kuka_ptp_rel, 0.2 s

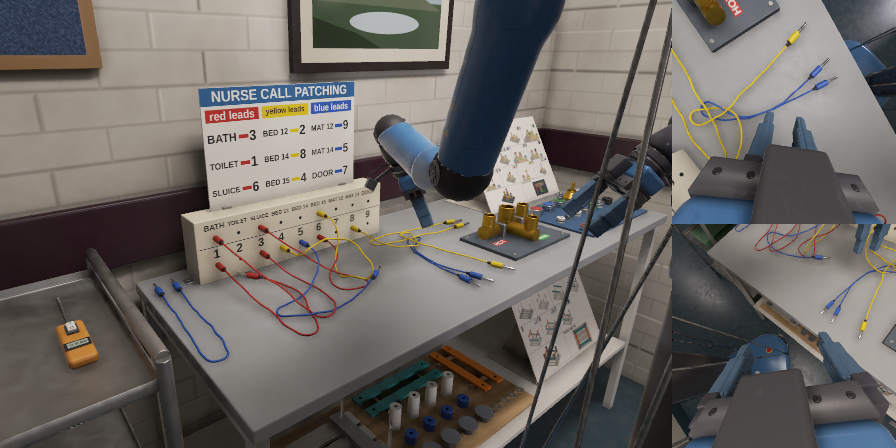R joints -24 -17 128 40 -94 -62, 284 34 992, -6 68 -73, 100 9 0, 94. L joints 23 15 85 23 -106 -105, 497 299 900, 2 -40 -92, -100 -5 0, 30. Torso joints 767. Base. Camera -560 358 1269, 93 14 -35, 15 -99 0

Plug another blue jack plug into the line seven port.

L: PTP_REL {A1 -3.67, A2 0.05, A3 -0.81, A4 -2.80, A5 -4.50, A6 -15.45}
